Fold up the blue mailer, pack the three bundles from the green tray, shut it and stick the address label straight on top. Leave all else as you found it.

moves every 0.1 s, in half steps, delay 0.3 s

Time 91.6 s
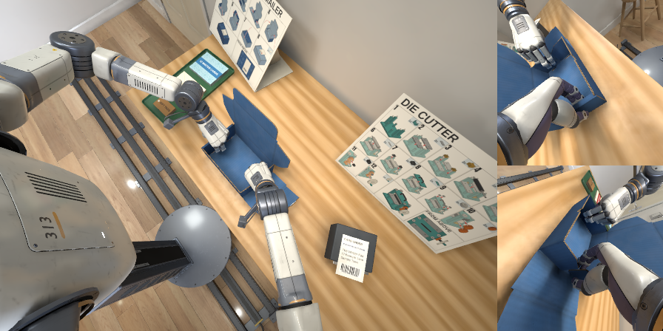C572 R497685296526594522437500578020t515530624i523564626m506565625r490541566l479539559e514616191 L455688330494600508436490577003t516467625i523448622m506449623r490457554l478459551e371612368

Rt500504500i500494500m500496500
Rt500504500i500494500m500495500
Rt500504500i500494500m500495500
Rt500504500m500495500
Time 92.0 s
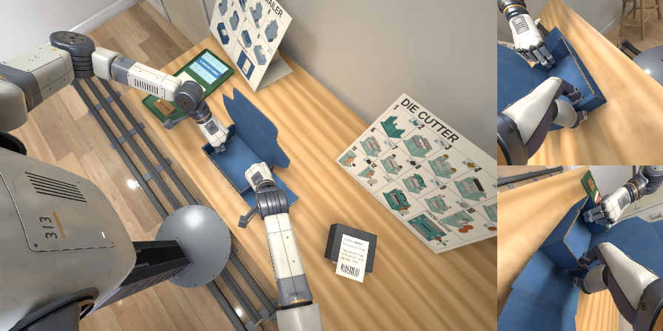C572 R497685296526594522437499578008t515534624i524556626m506559625r490541566l479539559e514616191 L455688330494600508436490577003t517467625i523448622m507449623r490457554l478459551e371612368

Rt500504500m500495500
Rt501508497i499494497m500497498
Rt503523490i496487494m499490494r500500498l500500498 Lt508470487m498514492
Rt505536480i494481491m498484490r500500497
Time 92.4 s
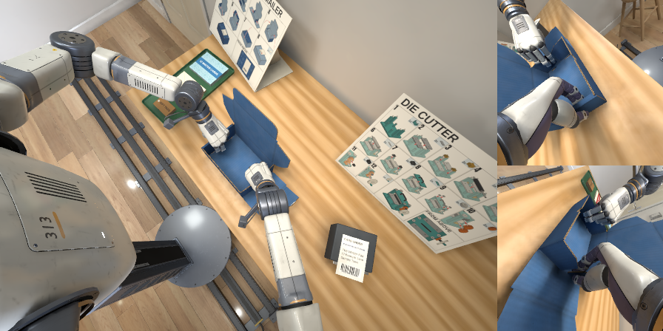C572 R497685296526594522437499578001t515537625i524552626m506554625r490541566l479539559e514616191 L455688330494600507436490577003t517467625i523448622m507449623r490457554l478459551e371612368

Rt506538478i494480490m498483489l501500497
Ri494479489m498483489r500500497
Rr500500497l501501498
Rm498483490l501501498
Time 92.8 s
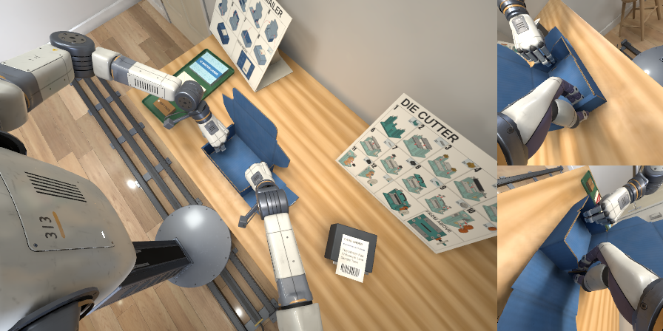C572 R497685296526594522437499578000t515540624i524550626m507553624r490540563l479539557e514616191 L455688330494600507437490577003t517467625i523448622m506449623r490457554l478459551e371612368

Ri493480490r500500497l500500498
Rl500500498
hold
Ri493479489r500501497l500501498
hold
R500500500
Rr500501499l500501499
R500500500
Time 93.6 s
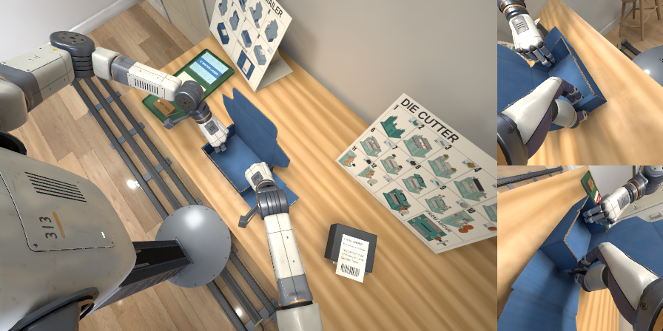C572 R497685296526594522437499578000t515540624i524550626m507553624r490540559l479540553e514616191 L455688330494600507437490577003t517467625i523448622m506449623r490457554l478459551e371612368

hold
Ri494479489r499501499
R500500500
R500502500
R498508498500498500500
R495518494500496500500
R495524494
R496528496 Lm499512493
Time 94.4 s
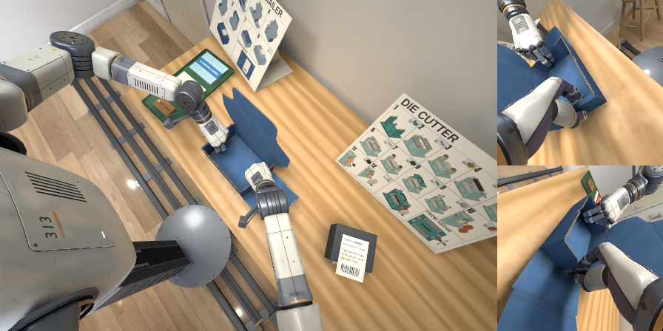C572 R497685296526594522437499578000t515540623i524550626m506553624r490542556l478542551e514616191 L455688330494600507436491577003t517467625i523448622m506449623r490457554l478459551e371612368

R496526498
R498524500
R500522500 Li500503499m498513492
R502518500
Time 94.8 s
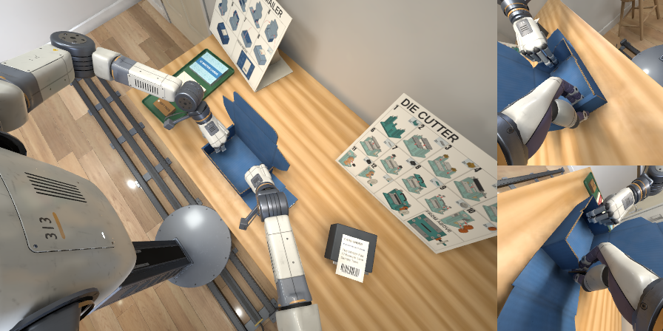C572 R497688295526594523436499577000t515540624i524550626m506552624r489542556l478542551e514617191 L455688330494599508437489577004t517468625i522449622m506450623r490456554l478459551e371612368

hold
Rt507538478m498485492l500500499
hold
L492516503t508472489i499500500m498512493
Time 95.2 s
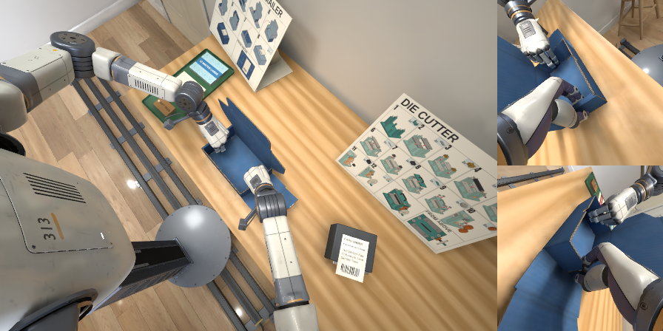C572 R496690295526594524436498577000t515539624i524550626m507552624r489542556l478542551e513618191 L455688330494599509437489577004t517468625i523449622m507449623r490456554l478459551e371612368

L492520503t507475490m498510494
L490526503494496503500t507477491i500499500m499508495
R502516500498500500500 L490532503t500477491i499500500m500506497
L490534503t500478492m498505498
hold
Lt501478493i500499501
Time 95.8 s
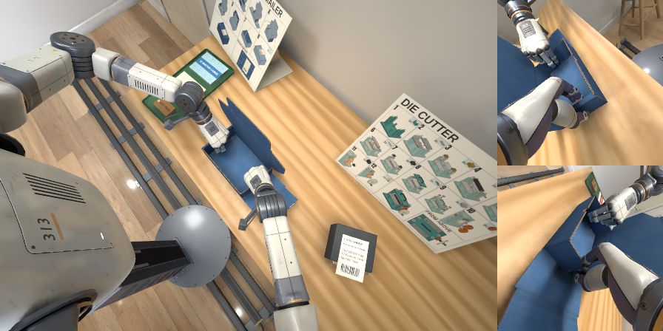C572 R496690295526594524436498577000t515539624i524550626m507552624r489542556l478542551e513617191 L455688329494599509437490577005t517469625i523448622m507450623r490457554l478459551e371612368

Lt501479493m500504498
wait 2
L488536505t501480494m500503499
L488542505t501481494i501499500
L488546505
L488550505
Lt500481494m500502499
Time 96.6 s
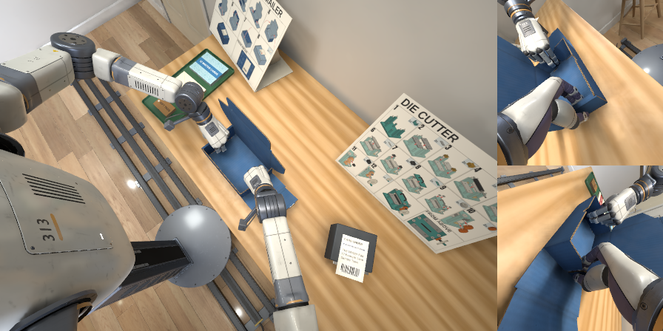C572 R496690295526593524436498577000t515539624i524550626m507552624r489542556l478542551e513618191 L455689329494599509437489577006t516469625i522447623m506450623r490457553l478459551e372613368

hold
hold
hold
hold
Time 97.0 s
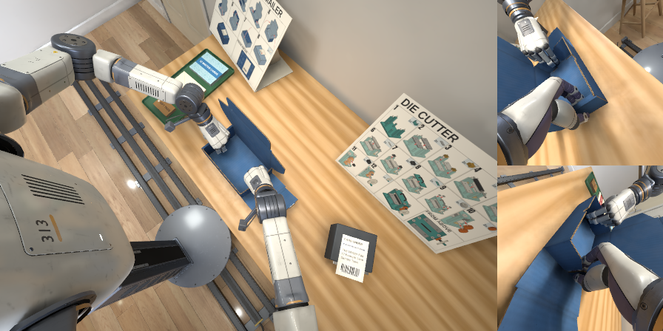C572 R496690295527593524436498577000t515539624i524550626m507552624r489542556l478542551e513618191 L456689329495599510437489576008t516471625i523446623m506451623r490458551l478459551e372613367

L486530505t500481495i500499500m500501500
L486518505t500482495
L486508505m500501500
L488500505
L490494505t501484496
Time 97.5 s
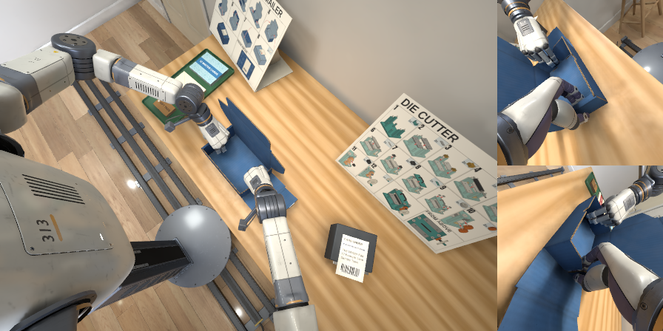C572 R496690295526593524436498577000t515539624i524550626m507552624r489542556l478542551e513618191 L456689329494599510437488576008t516471625i523445623m506450623r490457552l478459551e372613367

L494492503t501486496
Li500499501m499505497
Lt501489497m499507496
Rt508538478r500501500
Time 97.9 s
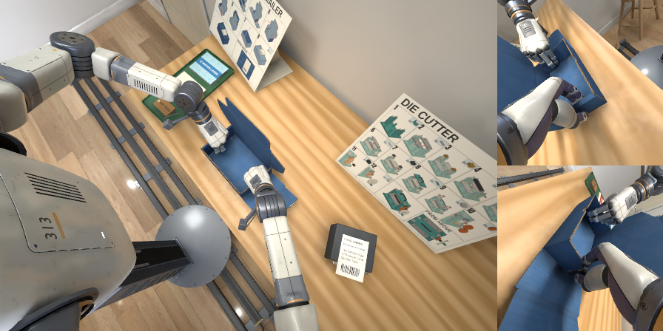C572 R496690295526593524436498577000t515539624i524550626m508552624r489542556l478542551e513618191 L454688329492599508437489577006t515467625i523445623m506447625r490456555l478459551e371612368

hold
hold
L500508504
L500514504
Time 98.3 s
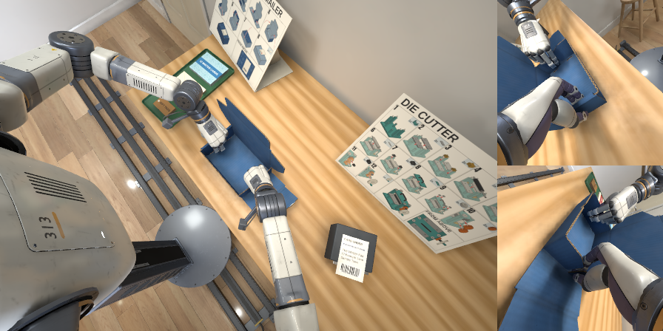C572 R496690295526594524436498577000t515539624i524550626m508552624r490543556l478542551e513618191 L454687329493599507436490576007t515467625i523444624m506447625r490456556l478459551e370612368

L500520504
L498528504498498500500
L498534504m500505497e502508496
L496540504t501486496m500502499e504508496
hold
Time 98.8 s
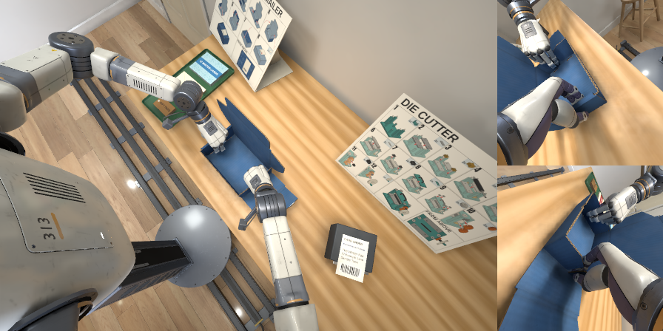C572 R496689295526593524436498577000t515539624i524550626m508552624r490543556l478542551e513618191 L454688329493600507436490576007t515468625i523444624m505448624r490456555l478459551e370612368

L495536507
hold
hold
hold
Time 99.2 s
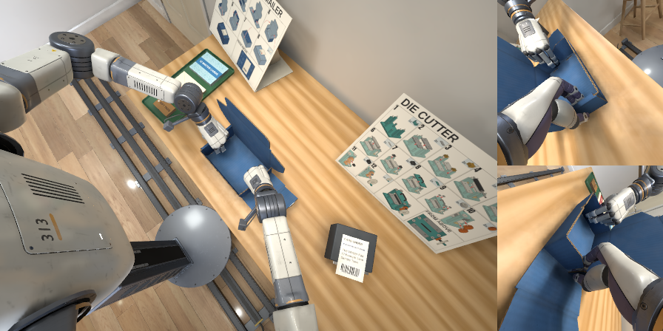C572 R496689295527593524436498577000t515540624i524550626m508552624r490543556l478542551e513618191 L455689329495599509436490576008t516470625i523444624m506450623r490457552l478459551e371612368

R500512498t504521491i497489495m498492496 L489528507497496506500t501476492i499504498m500505498r500500505
R498504496t499500500i500499500m500499500 L484522505499496508500t503465485i498510496m500510495
R498490496497500506500t500498500i500502500m500502500 L480518504501496510500t503462482i498511495m499511493r500500504
R500474496497498512500t500499500i499501500m501500500 L478514502499496510500t503462483m498513493
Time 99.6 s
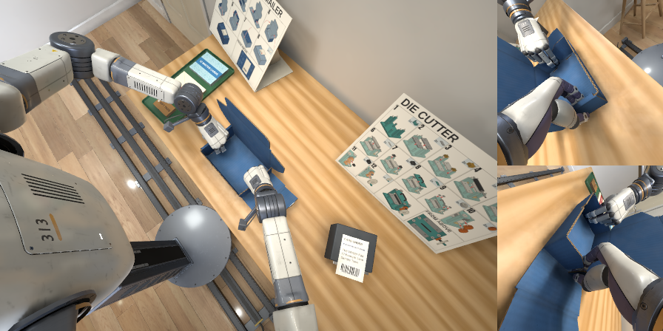C572 R496689295527593524436498577000t515539624i524550626m508552624r490543556l478542551e513618191 L455689329495599509436489576008t516471625i523444624m506450623r490457552l478459551e371612368

R504462496499496516500t501498499i500502499m500502499 L478512502i499507497
R505458493501496516500t501501499i501505501m500500499 L486512501496496504500
R508456481502496520500t501488500i502519500m500513500r500498503l501499503 L492512501t504464483r499500502
R513454467502496524500t500492501i500513498m499509501r500498504 Lm498515492
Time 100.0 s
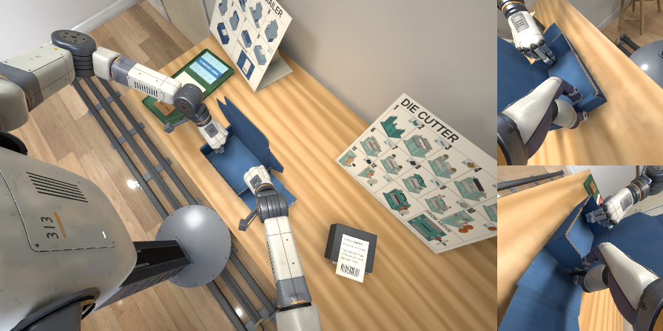C572 R496687294523595523436497576001t515536624i524550626m508554624r490543556l478542551e514616190 L454689330491599513436484575004t516468625i522449622m509448623r490457553l478459551e371612368

R521452446501494530500t500484501i500522498m499520500r500498507l501498506
R528456429503492534500t500498500i499506499m498510500r500500504l500499504
R543478422505494534500t500493500i500509501m498511500r500500504l500499502 L494512501
R559502422505496532500i500504501m499502501l500500502
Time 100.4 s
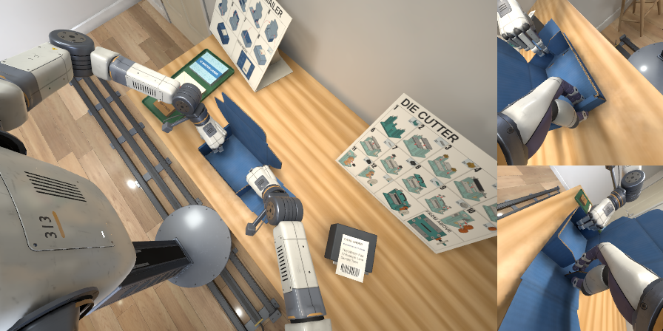C572 R497677289507597525434485574021t515528624i524562625m508566625r490541559l478541553e517608182 L452689330490599512435485574003t515467625i522449622m506448624r490457554l478459551e371612368

R574524427505498528500t500495500i500505500r500500502
R572540435504500526500t500497500r500500502e487516491
R547570460504500518500l501500502e489532515
R517586488r500499501e491544531
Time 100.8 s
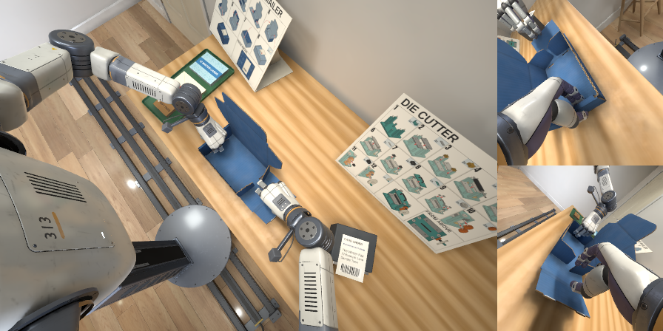C572 R504673276487595527436471571038t515522624i524572625m506577625r490541563l478539556e514606173 L452689330490599512435484574003t515467625i522449622m506448624r490457554l478459551e371612368

R486566519505498506500r500499501
R471524537511500509500
R477486530520500516500
R491464511526500522500
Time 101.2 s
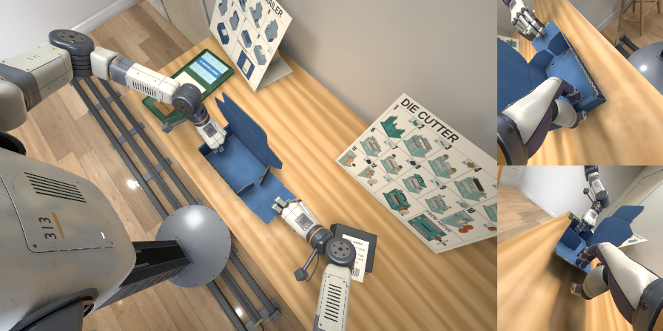C572 R513685267475592530440461570041t515519624i524575625m506575626r490541565l479539559e511612174 L452689330490599512435484574003t515467625i522449622m506448624r490457554l478459551e371611368

R499444506530500523500
R491432513528500524500e481518490
R478426526520500516500e479520490
R467428539509500509500
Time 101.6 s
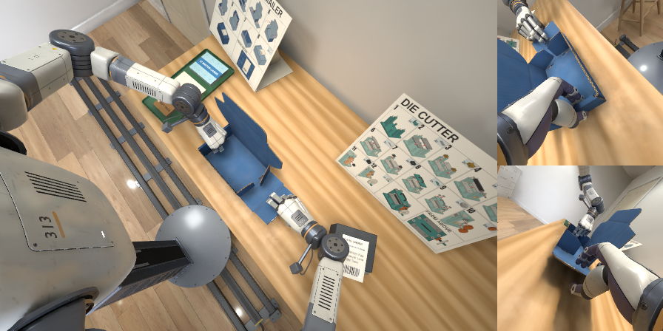C572 R509684272465585541445447564041t515519624i524575625m506575626r490540566l479539559e508618177 L452689330490599512435484574003t515467625i522449622m506448624r490457554l478459551e371612368

R455434554500500500500
R449446563493500495500 Li499509496
R442460570489500491500
R440474574487500489500t500503500
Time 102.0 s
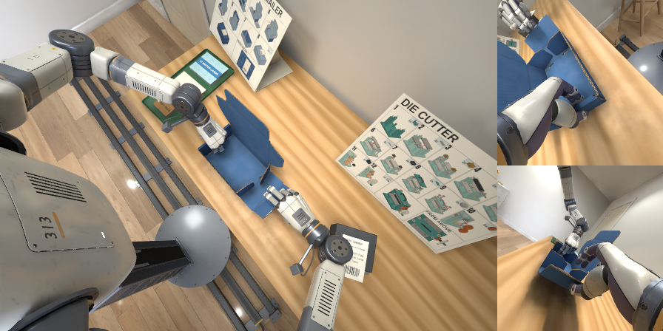C572 R505670277456573552452432556043t515518624i524575625m506575626r490540566l479539559e505621175 L452689330490599512435484574003t515467625i522449622m506448624r490457554l478459551e370611368

R437490576489500491500t500505500e518502547
R442504570493500495500e513510551
R462508546e505510534
R489500515498502498500t500500499
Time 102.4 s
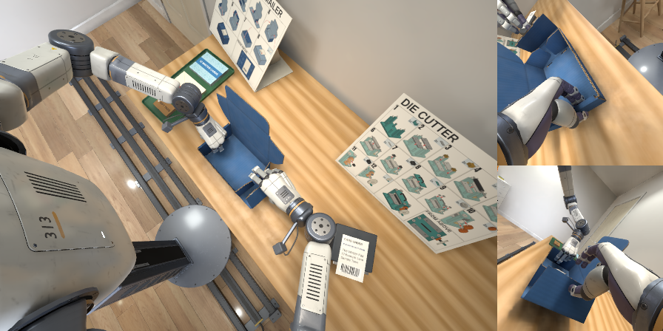C572 R494661289460579547448439560045t515515625i524575625m506575626r490540566l479539559e508620179 L452689330490599511434485574003t515467625i522449622m506448624r490457555l478459551e370611368

R514472479493502495500t500499500
R530446453487500489500
R540442432487500487500
R543462420487500491500t500499500i500501500m500501500
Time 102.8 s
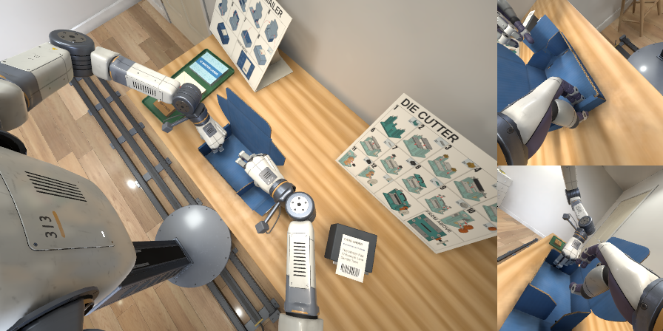C572 R486662299463582544447442562041t515520624i524575625m506575626r490540566l479539559e510621186 L452689330490599511435485574003t515467625i522449622m506449624r490456555l478459551e371612368

R546492413491500495500e496452434
R552512413494500497500t500499500e488460439
R556522413i500501500e485466443
R551522419498498498500
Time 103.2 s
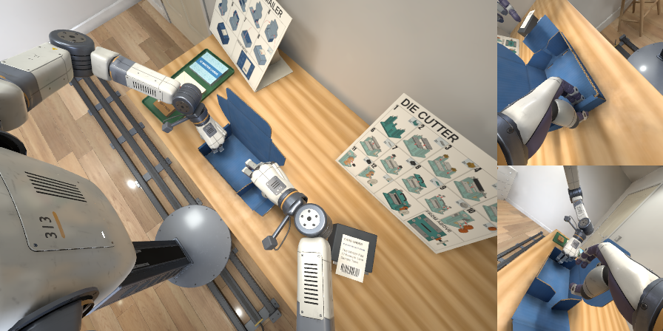C572 R494652284470588536443453567042t515518625i524575625m506576626r490540566l479539559e513607172 L452689330489599512435484574003t515467625i522449622m506449624r490456555l478459551e371612368

R531516447
hold
hold
R500500504
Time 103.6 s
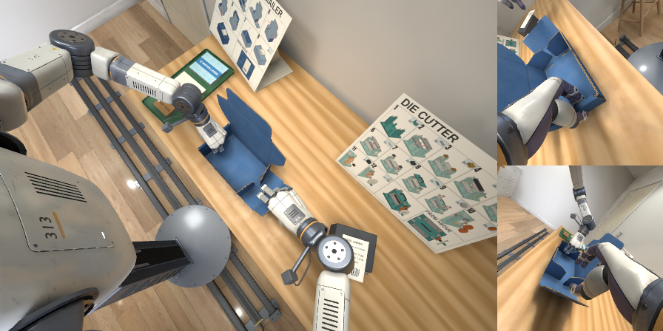C572 R504655269471589535442455568044t515517625i524576625m506576626r490540566l479539559e511602164 L452689330489599512435484574003t515467625i522449622m506449624r490456555l478459551e371612368

hold
hold
R515528485500500502500 L496514498
R527556469502500502500 L498520496498500502500
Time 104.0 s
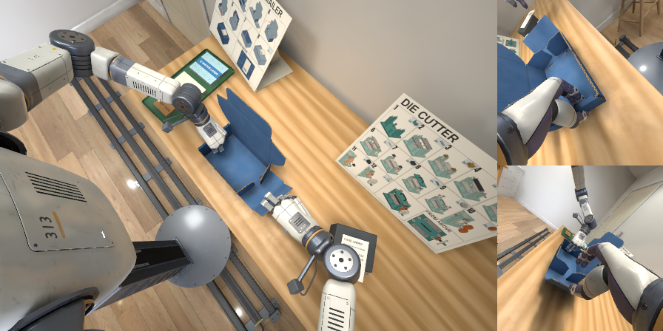C572 R505656266471589534442455568044t515517625i524576625m506576626r490540566l479539559e510601162 L452689330489599512435484574003t515467625i522449622m506449624r490456555l478459551e371612368

R535574461504498504500 L499524494i498509496m499513493
R533572463506498503500 L499528494i499506497m499513493
R531566469505498506500 L498530496
R526556476505500506500
